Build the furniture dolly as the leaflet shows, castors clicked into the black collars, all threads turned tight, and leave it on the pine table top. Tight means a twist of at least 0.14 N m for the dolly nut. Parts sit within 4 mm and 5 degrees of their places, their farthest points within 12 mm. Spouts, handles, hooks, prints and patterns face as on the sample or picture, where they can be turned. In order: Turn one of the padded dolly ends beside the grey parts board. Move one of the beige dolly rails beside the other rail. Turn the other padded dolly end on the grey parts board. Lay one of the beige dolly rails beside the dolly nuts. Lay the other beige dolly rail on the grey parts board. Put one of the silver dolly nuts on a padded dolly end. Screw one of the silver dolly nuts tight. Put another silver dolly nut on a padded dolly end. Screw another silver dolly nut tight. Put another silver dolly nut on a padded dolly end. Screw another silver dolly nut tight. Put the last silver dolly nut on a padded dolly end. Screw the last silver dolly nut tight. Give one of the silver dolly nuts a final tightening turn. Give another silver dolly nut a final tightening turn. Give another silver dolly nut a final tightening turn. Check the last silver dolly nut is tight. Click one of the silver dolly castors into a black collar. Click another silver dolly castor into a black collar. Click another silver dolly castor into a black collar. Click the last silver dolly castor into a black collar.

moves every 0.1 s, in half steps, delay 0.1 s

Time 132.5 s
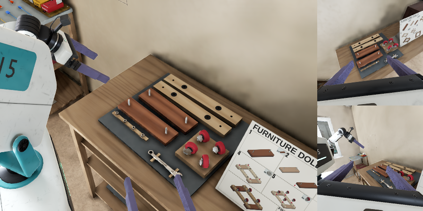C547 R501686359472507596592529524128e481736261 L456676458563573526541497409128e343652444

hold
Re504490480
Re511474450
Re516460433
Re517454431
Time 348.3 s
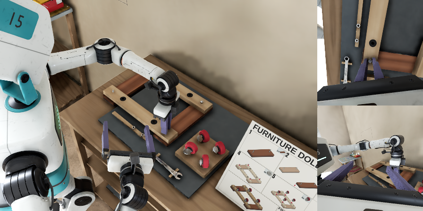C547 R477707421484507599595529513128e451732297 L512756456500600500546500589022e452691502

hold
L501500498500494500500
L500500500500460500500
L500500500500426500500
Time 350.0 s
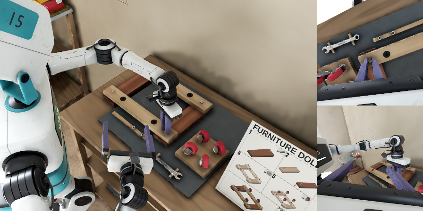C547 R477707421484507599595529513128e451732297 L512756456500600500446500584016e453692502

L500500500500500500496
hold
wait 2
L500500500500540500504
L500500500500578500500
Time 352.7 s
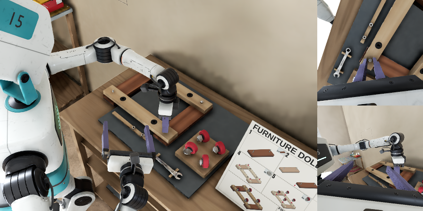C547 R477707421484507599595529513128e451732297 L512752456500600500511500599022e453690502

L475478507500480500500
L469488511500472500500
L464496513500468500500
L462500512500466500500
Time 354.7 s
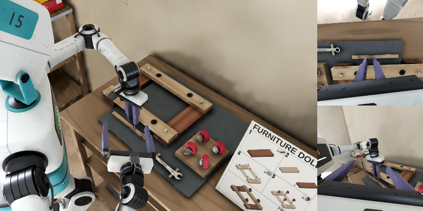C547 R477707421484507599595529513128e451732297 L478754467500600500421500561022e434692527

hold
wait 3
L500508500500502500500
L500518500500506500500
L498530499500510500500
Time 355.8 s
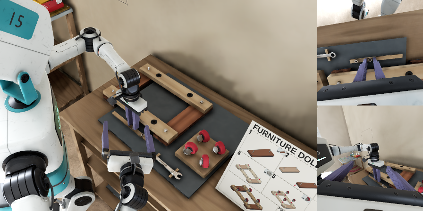C547 R477707421484507599595530513128e451732297 L478763466500600500427500568022e434696527

L500512500
L500504500
hold
L500500500500500500495
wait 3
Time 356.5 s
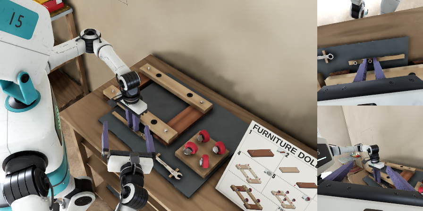C547 R477707421484507599595529513128e451732297 L478765466500600500428500569022e434697527

hold
L500500500500500500495
hold
L500500500500500500496
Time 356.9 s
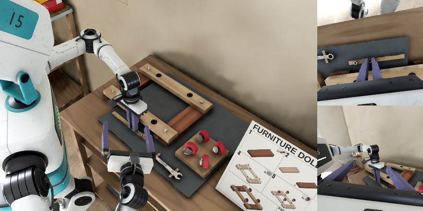C547 R477707421484507599595529513128e451732297 L478765466500600500428500569013e434697527

hold
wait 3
L500492500
L500482500
L498470504500498500500
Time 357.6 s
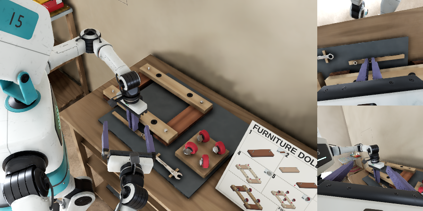C547 R477707421484507599595529513128e451732297 L478764466500600500428500569012e434697527

L496462509500496500500
L489460519500488500500
L482462531500480500500
L476470546500472500500
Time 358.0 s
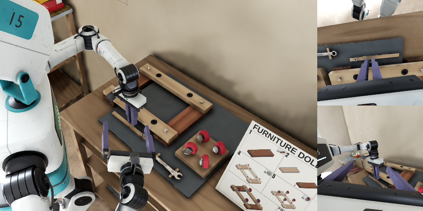C547 R477707421484507599595529513128e451732297 L477757469500600500425500566012e432693529

L471480557500468500500
L467486560499464502500
L467490560501462503500
L469490561502462501500
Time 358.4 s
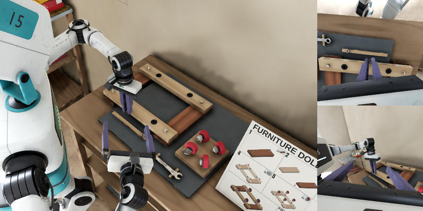C547 R477707421484507599595529513128e451732297 L471752480500600499411501546012e421691536

L468492563500464500500
L467492562500464500500
L467494562501462503500
L467494562501462503500
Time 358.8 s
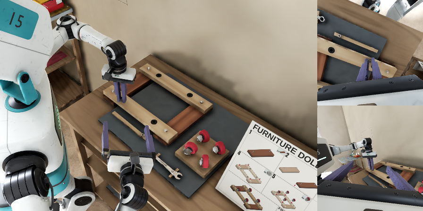C547 R477707421484507599595529513128e451732297 L464750494500600499402501519012e407691542

L467496562500464500500
L467496562500464500500
L469498561502464501500
L472500553502466501500
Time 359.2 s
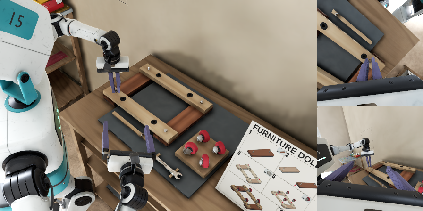C547 R477707421484507599595529513128e451732297 L457749507500600499400500491012e393691546

L476500546500472500500
L483500534500480500500
L489502521502488501500
L496502509502494501500
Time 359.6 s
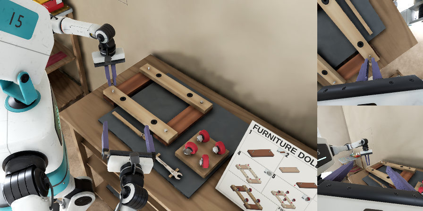C547 R477707421484507599595529513128e451732297 L452749517500600499405500470012e383691547

L499500502
hold
L500500500
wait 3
L502506496
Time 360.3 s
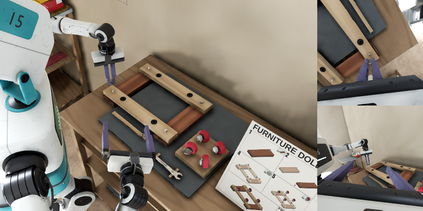C547 R477707421484507599595529513128e451732297 L451749518500600500405500467012e382691547

L502514490
L505524485
L508528482
L506526487
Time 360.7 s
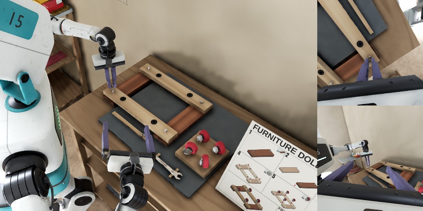C547 R477707421484507599595529513128e451732297 L452753516500600500405500467012e383691546

L502520494
L501514498
L500510500
L500506500
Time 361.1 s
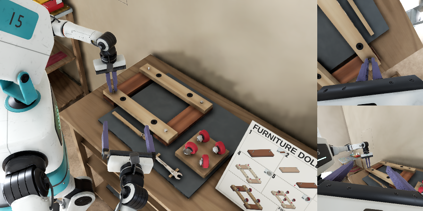C547 R477707421484507599595529513128e451732297 L452757515500600500405500467012e384692546

hold
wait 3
L500502500
L500504500500506500500
L500504500500540500500
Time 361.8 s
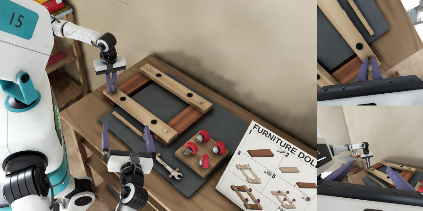C547 R477707421484507599595529513128e451732297 L452757515500600500405500467012e384693546

L500504500500576500500
L498504499500592500500e497494501
L498504499500596500500
L498504499500598500500
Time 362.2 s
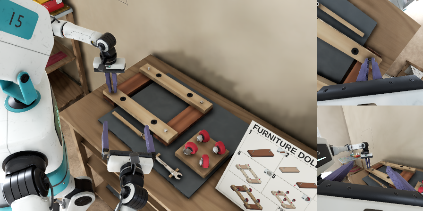C547 R477707421484507599595529513128e451732297 L452757515500600500401500513012e384692546

L498504499499596502500
L498504499499596502500
L497504501500596500500
L497504501500596500500
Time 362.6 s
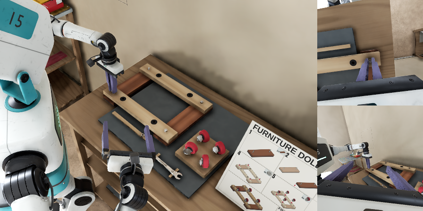C547 R477707421484507599595530513128e451732297 L452757515500600500434500575012e384692546

L497504501499596502500
L497504501499596502500
L497504501500590500510e502492501
L497504501500558500509
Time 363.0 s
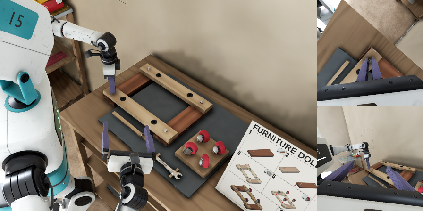C547 R477707421484507599595530513128e451732297 L452757515500600499500501600012e384693546

hold
hold
hold
hold
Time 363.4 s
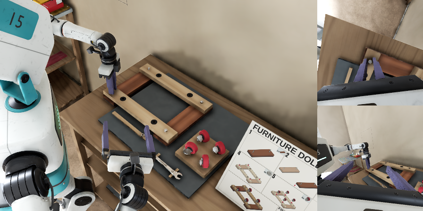C547 R477707421484507599595530513128e451732297 L452758515500600499525501597021e383692546

L502500501500492500500
L502500501500456500500
L500500500502416501500
L500500500502398501500
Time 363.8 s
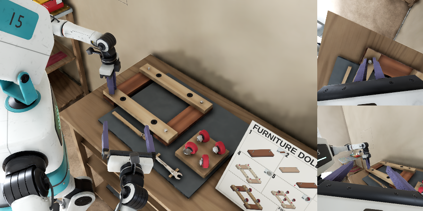C547 R477707421484507599595529513128e451732297 L452758515500600499512501599021e384692546

L501500498500394500500
L500500500500392500500
L500500500500392500500
L500500500500394500500
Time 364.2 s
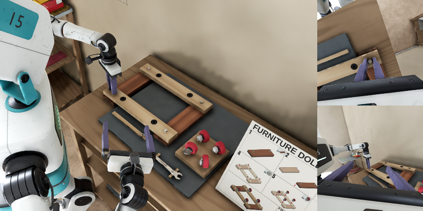C547 R477707421484507599595529513128e451732297 L452758515500600500438500578021e384692546

L500500500500394500500
L500500500500394500500e499494502
L500500500500392500500
L500500500500392500500
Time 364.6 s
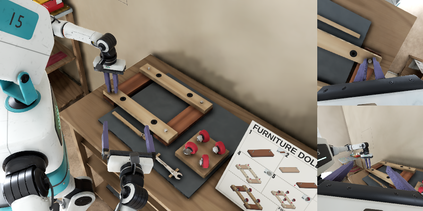C547 R477707421484507599595530513128e451732297 L452758515500600500400500510021e384692546

L500502500500394500500
L500500500501394498500
L500500500501394498500
L500500500500394500500
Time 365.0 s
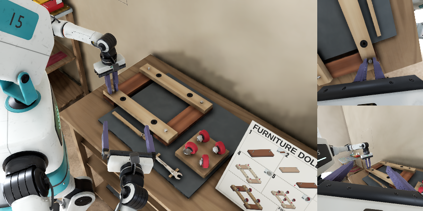C547 R477707421484507599595530513128e451732297 L452758515500600500424500435021e384693546

L500500500500392500500e499492502
L500500500500392500500
L500500500500394500500
L500500500500394500500
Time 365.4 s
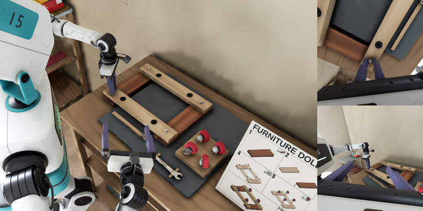C547 R477707421484507599595529513128e451732297 L452758515500600500495500400021e384692546

L500500500500392500500
L500500500500392500500
L500500500500394500500
L500500500500394500500
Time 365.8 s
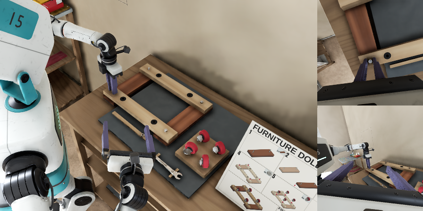C547 R477707421484507599595530513128e451732297 L452758515500600500569500427021e384692546

L500500500500394500500
L500500500500394500500e502492501
L500500500500400500500
L500500500500438500500
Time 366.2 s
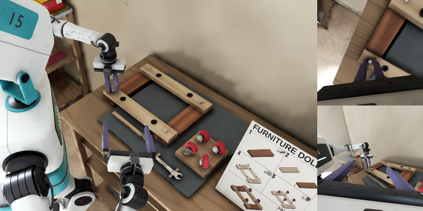C547 R477707421484507599595529513128e451732297 L452758515500600500600500498021e384692546

L500500500500478500500
hold
L500500500500500500495
hold
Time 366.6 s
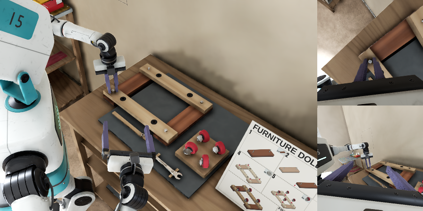C547 R477707421484507599595529513128e451732297 L452758515500600500596500526021e384692546

hold
hold
L500500500500500500495
hold
